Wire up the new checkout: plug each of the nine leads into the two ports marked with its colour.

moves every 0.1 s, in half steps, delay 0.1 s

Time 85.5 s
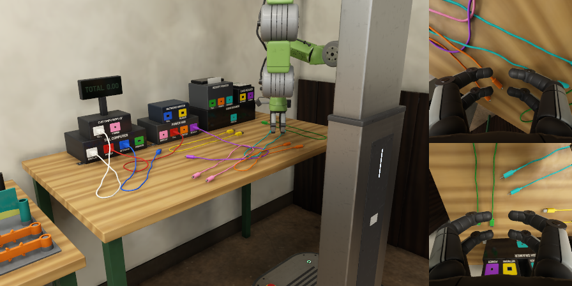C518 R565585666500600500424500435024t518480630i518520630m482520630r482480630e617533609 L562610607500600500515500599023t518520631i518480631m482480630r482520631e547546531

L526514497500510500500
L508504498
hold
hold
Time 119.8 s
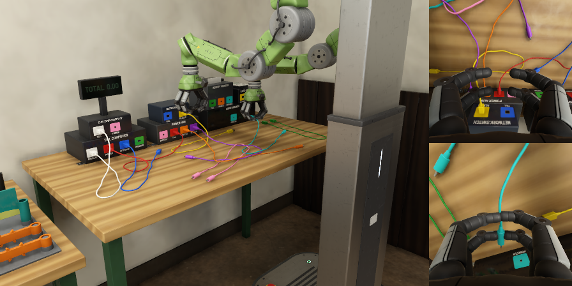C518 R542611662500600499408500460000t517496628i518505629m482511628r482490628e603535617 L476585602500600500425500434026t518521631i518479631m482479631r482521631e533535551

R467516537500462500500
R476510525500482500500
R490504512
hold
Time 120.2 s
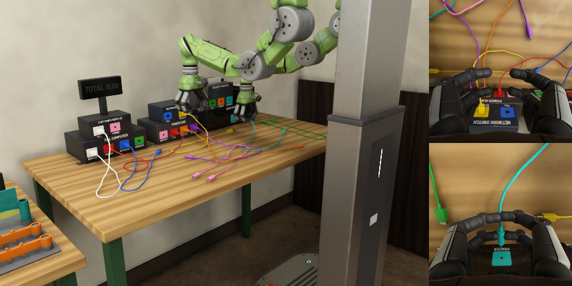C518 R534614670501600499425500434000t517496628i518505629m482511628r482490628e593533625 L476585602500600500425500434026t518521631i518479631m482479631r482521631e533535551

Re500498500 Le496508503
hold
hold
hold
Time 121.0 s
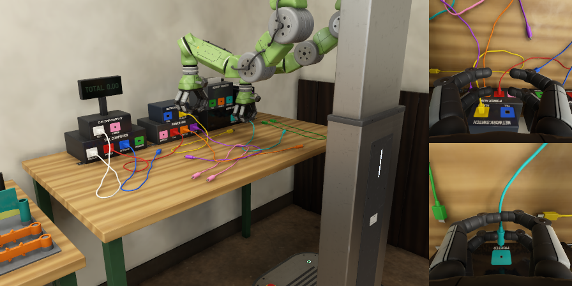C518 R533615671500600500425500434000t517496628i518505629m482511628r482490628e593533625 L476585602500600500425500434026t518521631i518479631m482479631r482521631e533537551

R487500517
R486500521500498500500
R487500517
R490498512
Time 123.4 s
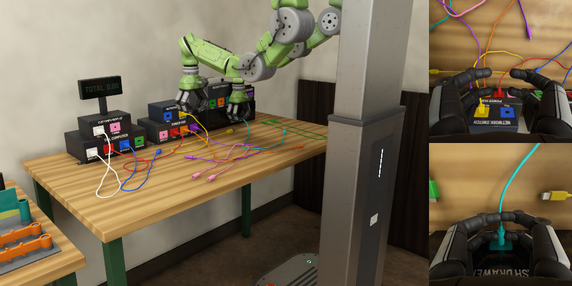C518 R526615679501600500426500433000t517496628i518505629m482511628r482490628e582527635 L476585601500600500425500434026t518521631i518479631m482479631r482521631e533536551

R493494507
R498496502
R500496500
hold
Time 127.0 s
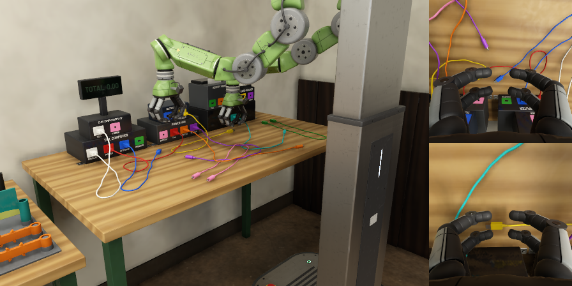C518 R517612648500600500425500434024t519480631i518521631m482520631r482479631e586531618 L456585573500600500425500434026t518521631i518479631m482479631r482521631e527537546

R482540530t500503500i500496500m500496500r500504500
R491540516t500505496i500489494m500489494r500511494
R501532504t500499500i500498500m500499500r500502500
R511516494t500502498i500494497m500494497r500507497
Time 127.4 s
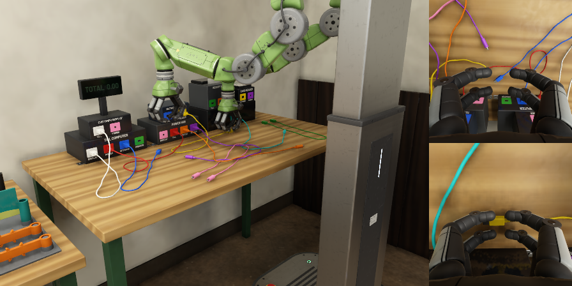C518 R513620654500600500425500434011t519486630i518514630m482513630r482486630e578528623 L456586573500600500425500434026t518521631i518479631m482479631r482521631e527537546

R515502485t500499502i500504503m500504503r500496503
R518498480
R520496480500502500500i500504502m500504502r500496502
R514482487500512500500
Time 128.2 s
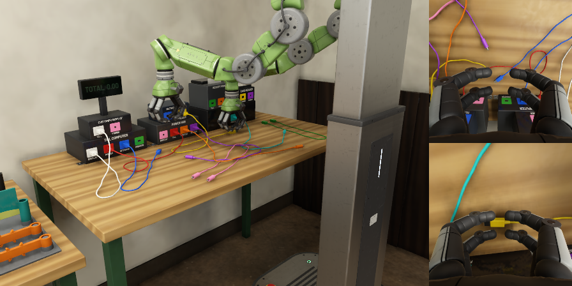C518 R517617649500600500413500451016t519484630i518516631m482516631r482484631e584530619 L456586573500600500425500434026t518521631i518479631m482479631r482521631e527537546

R501486496498580500500
R499488496498582500500
R497490496500582500500
R495490495500580500500
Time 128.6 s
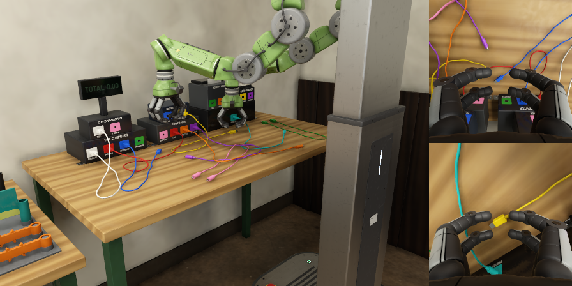C518 R517614649500600500400500508026t519479630i518521631m482521631r482479631e585530619 L456586573500600500425500434026t518521631i518479631m482479631r482521631e527537546

R493490495500580500500
R489494496500576500500
R485496497500568500500
R489498496500542500500
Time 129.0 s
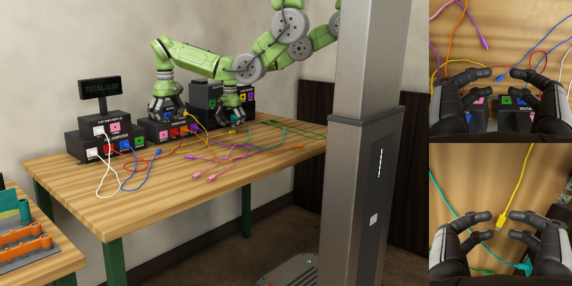C518 R515612648500600500421500562026t519479630i518521631m482521631r482479631e583527619 L456585573500600500425500434026t518521631i518479631m482479631r482521631e527537546

R496498499500516502500
hold
hold
R504498499
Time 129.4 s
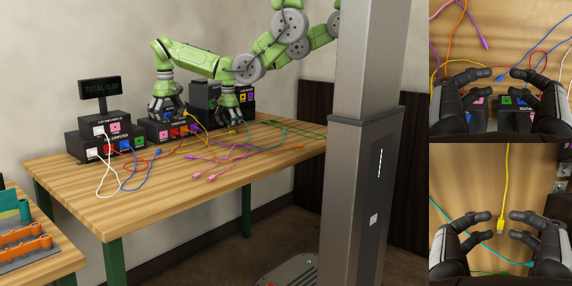C518 R513612648500600500435500576026t519479630i518521631m482521631r482479631e581526620 L456586573500600500425500434026t518521631i518479631m482479631r482521631e527537546

hold
R504498499
R504498499
R504498499
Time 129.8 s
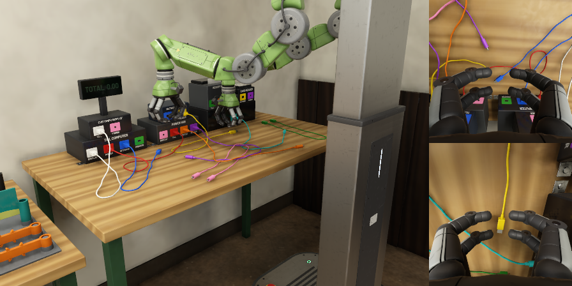C518 R513612647500600500434500575026t519479630i518521631m482521631r482479631e581526619 L456586573500600500425500434026t518521631i518479631m482479631r482521631e527537546

hold
hold
R502504502500508500500
R501512504500518500500
R501516504500522500500
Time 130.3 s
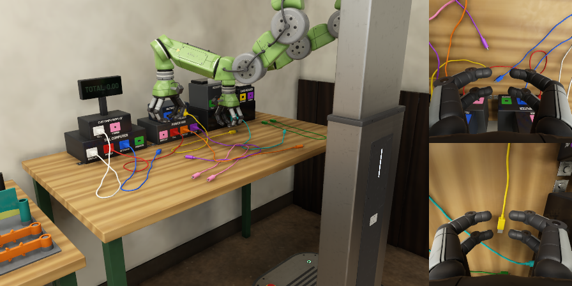C518 R513613648500600500436500577026t519479630i518521631m482521631r482479631e581526619 L456585573500600500425500434026t518521631i518479631m482479631r482521631e527537546

R501518504500520500500t500503500i500497500m500497500r500503500
R501530504500514500500t500506498i500493497m500493497r500507497
R502542500t500502500i500498500m500498500r500502500
R502534500t500504498i500493497m500493497r500507497
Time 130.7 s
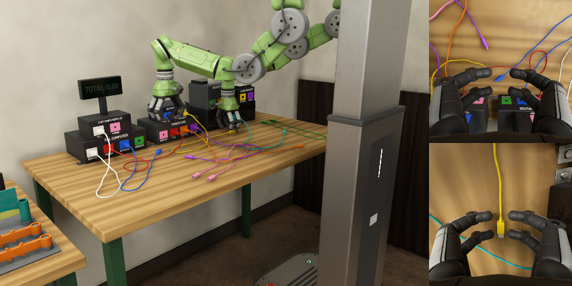C518 R513618648501600500447500585020t519482630i518518630m482518630r482482630e579526621 L456586573500600500425500434026t518521631i518479631m482479631r482521631e527537546

R502520500t500499501i500502501m500502501r500499501
R504508499i500502501
R504502499r500497502
Rt500498501
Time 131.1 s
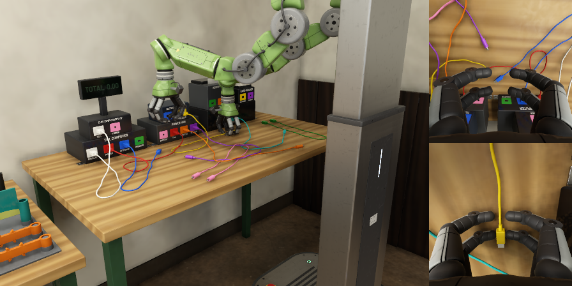C518 R512623649500600500448500585016t519484629i518516629m482516629r482484629e577526622 L456586573500600500425500434026t518521631i518479631m482479631r482521631e527537546

Rt500501501i500499501m500499501r500501501
Rt500505501i500496501m500496501r500504501
hold
Ri500496500m500496500r500504500
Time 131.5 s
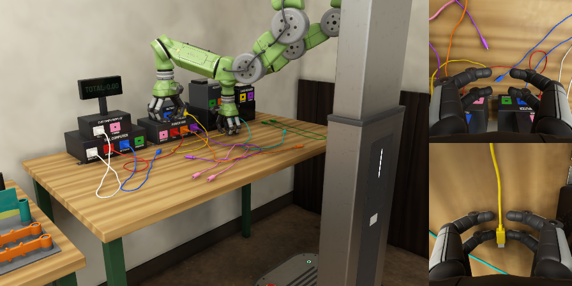C518 R512622648500600500448500585015t519485630i518516630m482516630r482485630e577526622 L456585573500600500425500434026t518521631i518479631m482479631r482521631e527537546

Rt500503500i500495500m500500501r500499500
Ri500495500m500501500r500499500
Rt500503500
Rt500503500i500496500
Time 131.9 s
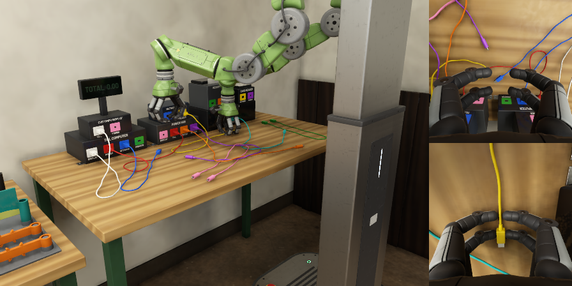C518 R512622649500600500448500585005t519490630i518510630m482515630r482486630e577526622 L456586573500600500425500434026t518521631i518479631m482479631r482521631e527537546

Rt500503501i500496501
Rt500503501i500496501
Rt500503500i500495500
Rt500504500i500494500
Rt500504496i500492495m500492496r500508496
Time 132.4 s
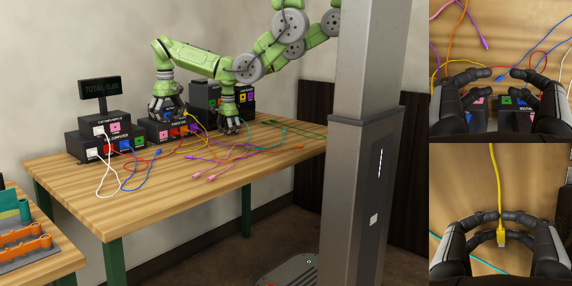C518 R512622649500600500448500585000t519492631i518508631m482516630r482485630e577526622 L456585573500600500425500434026t518521631i518479631m482479631r482521631e527537546

Rt500515488i500476481m500476484r500524484
Rt500524477i500466464m500466469r500534469
Rt500525476i500464460m500464465r500536464
Rt499523479i500467463m500464466r500536465
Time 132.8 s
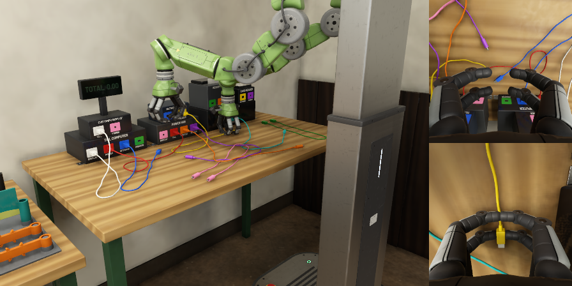C518 R513623649500600500448500585000t519496628i518504628m482514629r482487629e577527622 L456586573500600500425500434026t518521631i518479631m482479631r482521631e527537546

R504496499t499523480i500467464
R505490497
R504480497
R504472497t500523479i500466464
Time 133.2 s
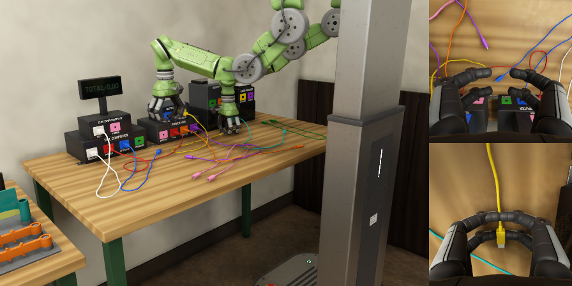C518 R513622648500600500448500585000t519496628i518505628m482514629r482487629e577527621 L456586573500600500425500434026t518521631i518479631m482479631r482521631e527537546

R505466497
R507468496t500523478i500465463m500463466r500537465
R504478497
Rm500463465
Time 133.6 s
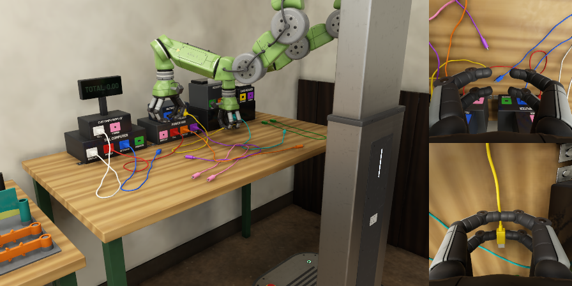C518 R513615648500600500448500585000t519496629i518505629m482514629r482487629e580526620 L456585573500600500425500434026t518521631i518479631m482479631r482521631e527537546

hold
Rr500537463
Rm500463464
hold
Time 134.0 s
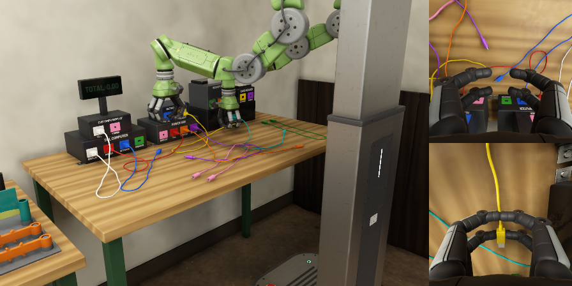C518 R513615648500600500448500585000t519496629i518505629m482514629r482487630e580526620 L456586573500600500425500434026t518521631i518479631m482479631r482521631e527537546

hold
R522486496500494500500e525512491
R541470492500482500500
R560456494500460500500
R572448502500440500500
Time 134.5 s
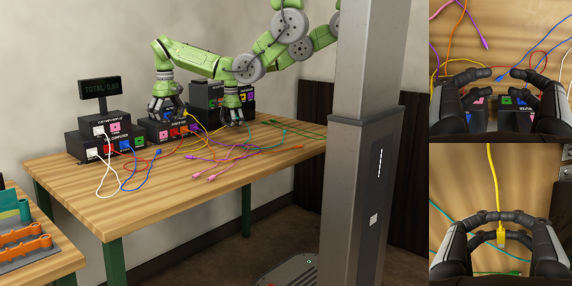C518 R517612647500600500443500582000t519496629i518505629m482514629r482487630e586528618 L456586573500600500425500434026t518521631i518479631m482479631r482521631e527537546

R574448514500426500500
R570452525500420500500
R567456538500418498500
R562460547500418498500
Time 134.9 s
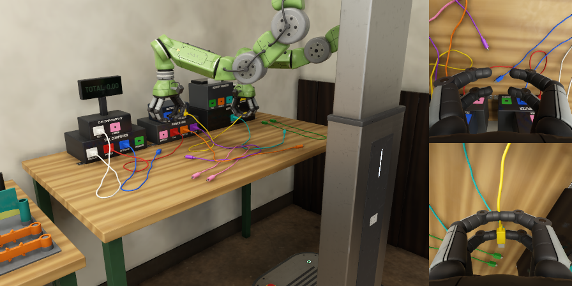C518 R532601649499600500410499544000t519496629i518505629m482514629r482487630e600530614 L456585573500600500425500434026t518521631i518479631m482479631r482521631e527536546

R559462551500420498500
R556464556502420498500
R545470564502420498500
R534476571500420500500
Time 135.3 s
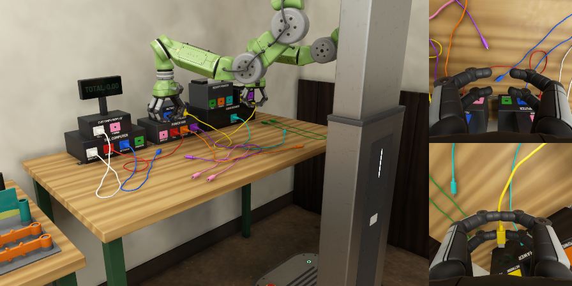C518 R544593660499600500401499486000t519496629i518505629m482514629r482487630e606530615 L456586573500600500425500434026t518521631i518479631m482479631r482521631e527536546

R515488577500430500500
R499498576502444500500
R490504561502466498500
R488506541502486500500
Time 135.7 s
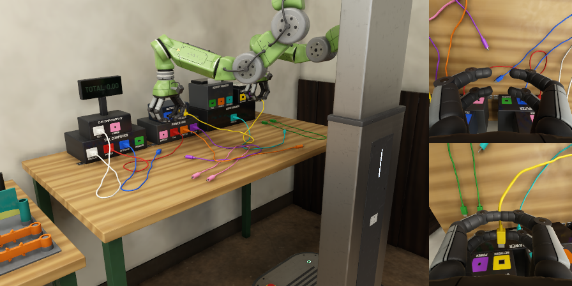C518 R547591676499600500420499439000t519496629i518505629m482514629r482487630e603529622 L456585573500600500425500434026t518521631i518479631m482479631r482521631e527537546

R491504518502496500500
hold
R502498498
hold
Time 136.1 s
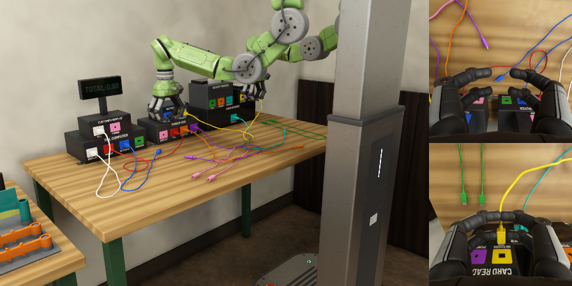C518 R545592682500600500425500434000t519496629i518505629m482514629r482487630e599529627 L456586573500600500425500434026t518521631i518479631m482479631r482521631e527537546

R502498500
hold
R499500504
R490500512
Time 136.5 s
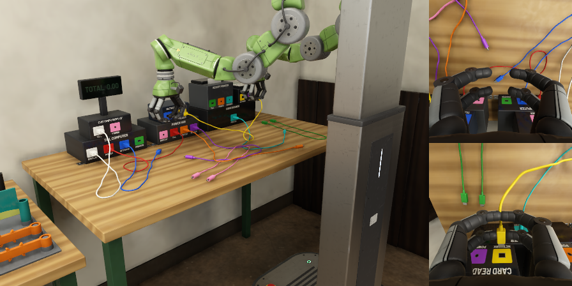C518 R545592682500600500425500434000t519496629i518505629m482514629r482487630e599529627 L456585573500600500425500434026t518521631i518479631m482479631r482521631e527537546

R485498517500500502500
R485498517
R491498514
R492498510
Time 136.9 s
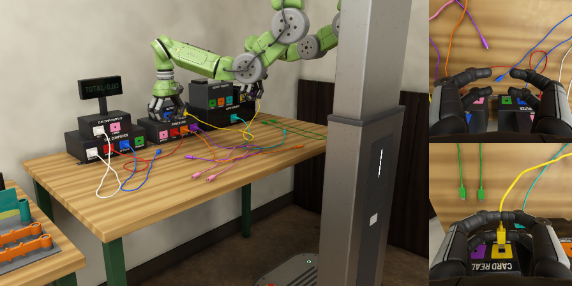C518 R542592685500600500425500434000t519496629i518505629m482514629r482487630e596527630 L456585573500600500425500434026t518521631i518479631m482479631r482521631e527537546

R495498507
R497498505
R497498505
R497498505
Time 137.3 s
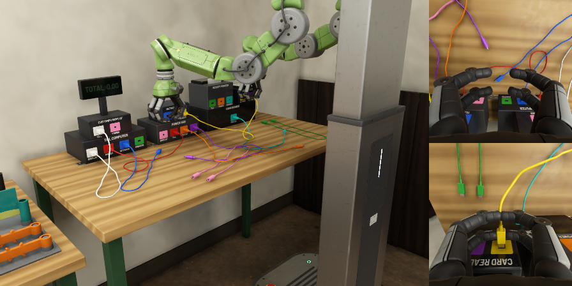C518 R540592687500600500425500434000t519496629i518505629m482514629r482487630e595527631 L456585573500600500425500434026t518521631i518479631m482479631r482521631e527537546

R495498507
R494496509
R492494512
R492496512
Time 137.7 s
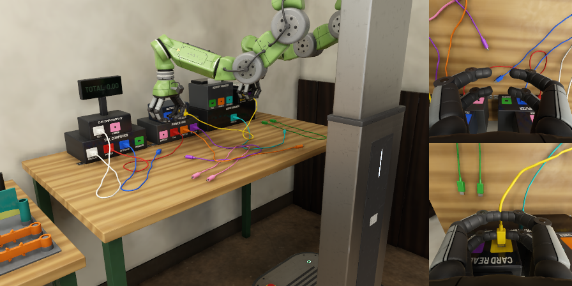C518 R540592688500600500425500434000t519496629i518505629m482514630r482488630e593526633 L456585573500600500425500434026t518521631i518479631m482479631r482521631e527537546

R490494512
R489492515
R485492517
R484492522i500465462
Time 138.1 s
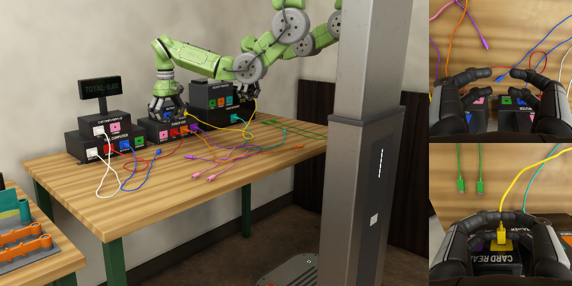C518 R539592689500600500425500434000t519496629i518505629m482514630r482488630e592525634 L456585573500600500425500434026t518521631i518479631m482479631r482521631e527536546

R485494519
hold
R490492512
R495496507
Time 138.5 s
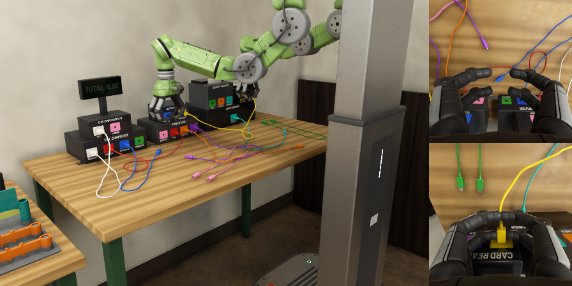C518 R538592690500600500425500434000t520496629i518505629m482514630r482488630e591525635 L457585572500600500425500434026t518521631i518479631m482479631r482521631e527537546

R500498502
R500498500
hold
hold
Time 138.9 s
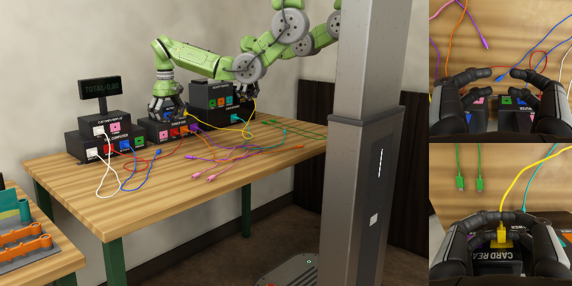C518 R538592690500600501425500434000t520496629i518505629m482514630r482488630e592525634 L456585573500600500425500434026t518521631i518479631m482479631r482521631e527536546

hold
Rt499518483i500470472m500467472r500532472
Rt499503494i500490490m500483489r500515489
Rt499488501i500510500m500502499r500496499
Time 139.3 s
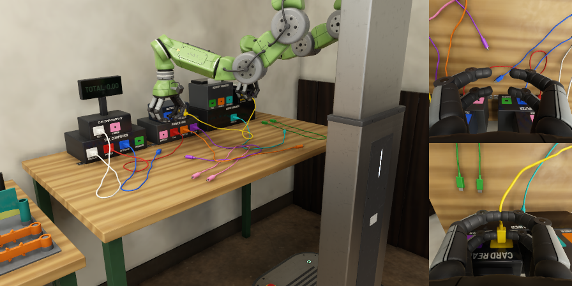C518 R538592690499600501425500434000t520496629i518505629m482514630r482488630e592525634 L456585573500600500425500434026t518521631i518479631m482479631r482521631e527537546

Rt499484503i500516502m500507501r500492501
R500498502t500484504i500519503m500508501r500491501
Rt500491501i500517503m500507501
Rt500499499i500507501m500502500r500498500
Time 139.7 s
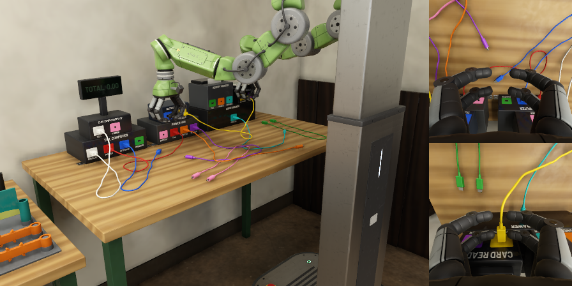C518 R538592690499600501425500434024t519479631i518519630m482520630r482481630e592525634 L456585573500600500425500434026t518521631i518479631m482479631r482521631e527537546

Rt500502499i500499500
Rm500499500r500501500
hold
hold
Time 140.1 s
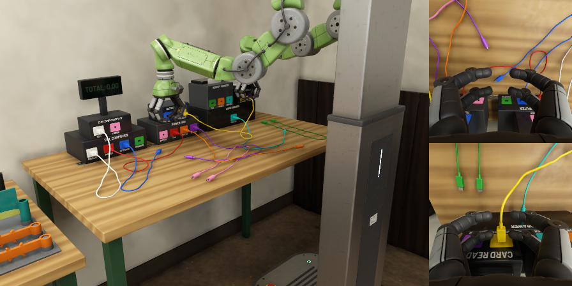C518 R538592690499600500425500434025t519480630i518521630m482521630r482480630e592525634 L456585573500600500425500434026t518521631i518479631m482479631r482521631e527537546

Ri500499500
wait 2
R508482490e505506495 Le498498500
R518466478500502500500
R533478453500506500500
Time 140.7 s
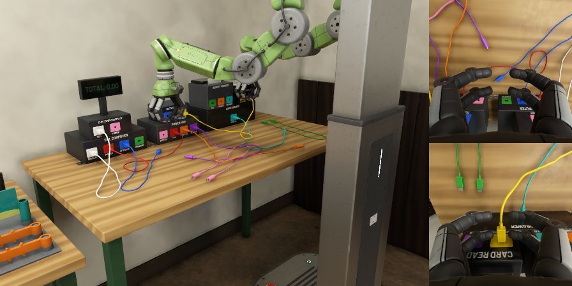C518 R538590689499600500425500434024t519480630i518520630m482520630r482480630e593526634 L456586573500600500425500434026t518521631i518479631m482479631r482521631e527536546

R551504427500514500500
R562522412498536500500
R564530412498560500500
R562534412498574498500
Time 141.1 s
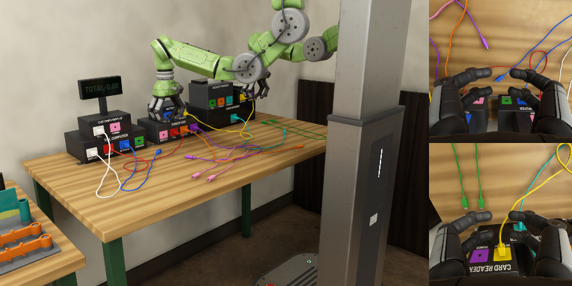C518 R547589676499600501417500445024t519480630i518520630m482520630r482480630e603530622 L456585573500600500425500434026t518521631i518479631m482479631r482521631e527536546

R560536413498578498500
R560540415498580500500
R559546417500582500500
R554552424500574498500
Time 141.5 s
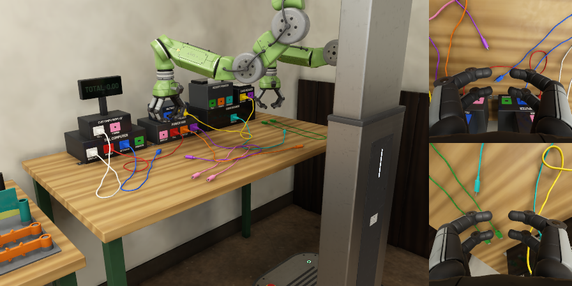C518 R560597658499600501400499498024t519480630i518520630m482520630r482480630e619532606 L456585573500600500425500434026t518521631i518479631m482479631r482521631e527536546

R546556434498562500500
R535552452498542500500
R522542469500522500500
R513526483500508500500
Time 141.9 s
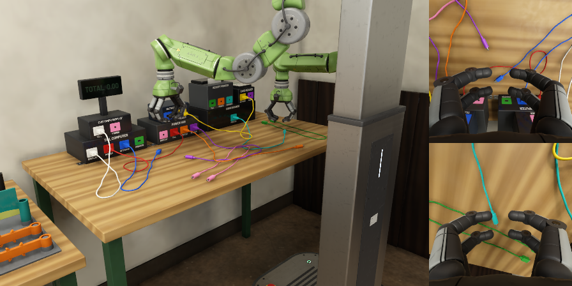C518 R570608644500600500410500543024t519480630i518520630m482520630r482480630e630532597 L456585573500600500425500434026t518521631i518479631m482479631r482521631e527536546

hold
hold
hold
hold
R502500500
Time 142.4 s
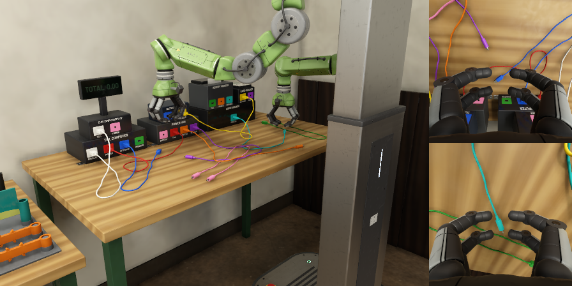C518 R572612642500600500411500546024t519480630i518520630m482520630r482480630e631532596 L456585573500600500425500434026t518521631i518479631m482479631r482521631e527536546

hold
R500500498
hold
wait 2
R513506502500468500500
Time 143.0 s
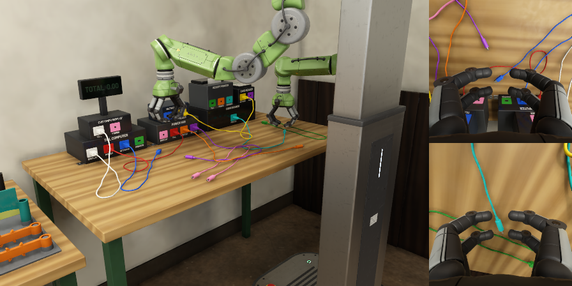C518 R571612642500600500411500546024t519480630i518520630m482520630r482480630e631533596 L456585573500600500425500434026t518521631i518479631m482479631r482521631e527536546

R521516504500442500500
R517526503500456500500
R508532500
R504534499
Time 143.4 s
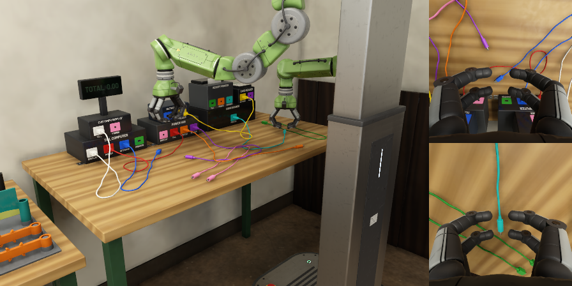C518 R574615642500600500402500520024t519480630i518520630m482520630r482480630e632534595 L456585573500600500425500434026t518521631i518479631m482479631r482521631e527536546

R502530500t500502500i500498500m500498500r500502500
R502524498t500502499i500495498m500495498r500505498
R500516498500500502500t500512494i500482490m500482490r500518490
R502508498t500501499i500498499m500497499r500503499
